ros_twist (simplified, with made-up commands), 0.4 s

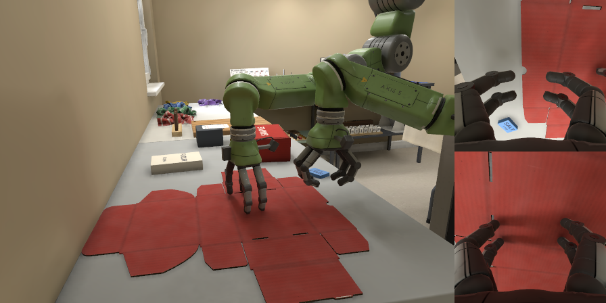R 549 -30 21, 0 0 -100, -22 98 0, 100, tips 18 -58 146, 18 58 146, -18 58 146, -18 -58 147. L 362 14 55, 4 0 -100, 100 2 4, 44, tips 18 30 130, 18 -30 130, -18 -30 130, -18 30 130. Base. Camera 666 675 346, -11 -96 -28, -99 12 -4

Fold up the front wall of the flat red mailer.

right_twist: {linear: {x: -0.001, y: 0.000, z: -0.041}, angular: {x: 0.00, y: 0.00, z: 0.00}}
right_gripper: {position: 0.100}
right_thumb: {thumb_x: 0.000, thumb_y: 0.000, thumb_z: 0.000}
right_index: {index_x: 0.000, index_y: 0.000, index_z: 0.000}
right_middle: {middle_x: 0.000, middle_y: 0.000, middle_z: 0.000}
right_ring: {ring_x: 0.000, ring_y: 0.000, ring_z: 0.000}
left_twist: {linear: {x: -0.004, y: 0.002, z: -0.053}, angular: {x: 0.03, y: -0.55, z: -0.01}}
left_gripper: {position: 0.045}
left_thumb: {thumb_x: 0.000, thumb_y: 0.000, thumb_z: 0.000}
left_index: {index_x: 0.000, index_y: 0.000, index_z: 0.000}
left_middle: {middle_x: 0.000, middle_y: 0.000, middle_z: 0.000}
left_ring: {ring_x: 0.000, ring_y: 0.000, ring_z: 0.000}
cmd_vel: {linear: {x: 0.000, y: 0.000}, angular: {z: 0.000}}
